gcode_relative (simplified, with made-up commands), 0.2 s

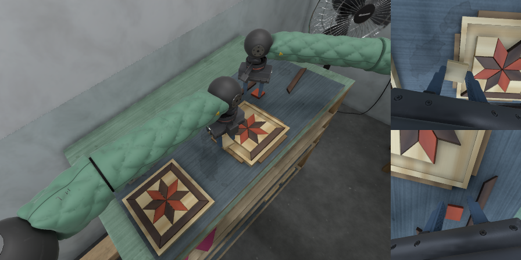R 714 -485 71, -1 0 -100, 91 40 0, 45. L 644 -238 82, -1 0 -100, -23 -97 0, 40. Camera 381 61 668, 50 -35 -79, -70 -70 -13

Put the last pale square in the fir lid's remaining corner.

T1 G91 G1 X15.3 Y-45.1 Z0.6 A0.0 B0.0 C-5.3 S44.9
T2 G91 G1 X9.6 Y-42.7 Z0.1 A0.0 B0.1 C2.2 S31.2
